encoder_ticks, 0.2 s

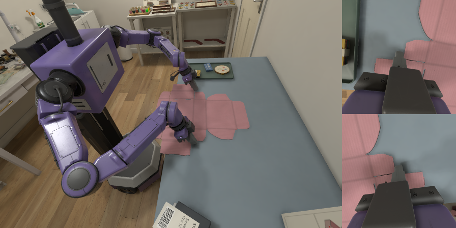R joints 49 52 118 114 -107 -96 86, 533 -199 17, 44 -1 -90, 0 -100 0, 0. L joints 61 51 105 113 -105 -91 89, 534 178 17, 43 -1 -90, -1 -100 1, 0. Torso joints 676. Base. Camera 545 -588 623, -16 66 -73, 99 13 -10
2602,2636,3396,3349,829,956,3022,0,2737,2631,3246,3335,857,1010,3060,0,676,0,0,2048

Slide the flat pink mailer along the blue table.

2592,2631,3407,3347,840,944,3018,0,2736,2634,3244,3337,861,1007,3061,0,675,0,0,2048
